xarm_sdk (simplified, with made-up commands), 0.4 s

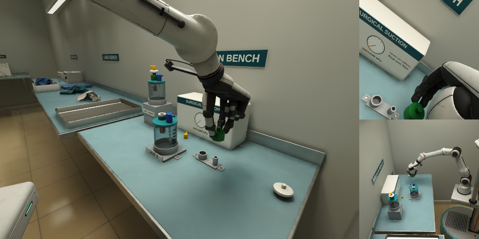R 740 41 176, 4 0 -100, 95 32 4, 33, tips 22 38 176, 33 92 178, 9 93 178, -14 60 80, -31 59 73. Base. Camera 423 -357 393, 38 86 -35, 91 -40 1
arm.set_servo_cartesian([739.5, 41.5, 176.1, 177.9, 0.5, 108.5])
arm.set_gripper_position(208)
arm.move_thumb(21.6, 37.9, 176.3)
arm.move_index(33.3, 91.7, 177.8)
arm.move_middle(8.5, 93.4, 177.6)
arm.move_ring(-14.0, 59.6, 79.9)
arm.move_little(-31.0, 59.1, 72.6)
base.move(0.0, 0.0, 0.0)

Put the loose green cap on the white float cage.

arm.set_servo_cartesian([689.6, 137.1, 221.7, 178.3, 0.1, 107.4])
arm.set_gripper_position(117)
arm.move_thumb(22.5, 52.5, 172.6)
arm.move_index(32.3, 84.8, 176.1)
arm.move_middle(8.4, 86.4, 175.1)
arm.move_ring(-15.0, 61.6, 78.9)
arm.move_little(-30.5, 59.0, 72.2)
